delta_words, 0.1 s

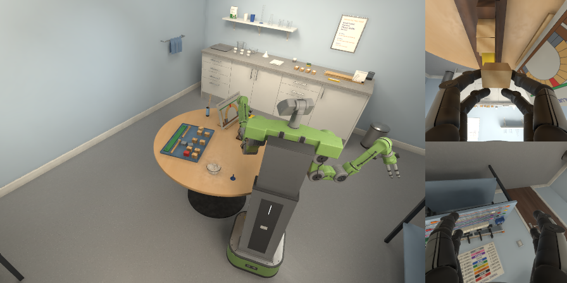R 1253 990 1107, 70 71 2, 32 -34 88, 126, tips 18 -74 147, 18 74 147, -18 74 147, -18 -74 147. L 377 1086 1875, 31 78 55, -87 -1 50, 40, tips 18 28 147, 18 -28 147, -18 -18 144, -18 18 144. Base. Camera 1332, 3 61 79, 100 -6 0

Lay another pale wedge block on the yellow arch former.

R left 2 up 1 away 1t500500500i500500500m500500500r500500500 L left 1 down 1 tipaway 0 close 15t500494499i500506499m500495502r500504502 B500500500
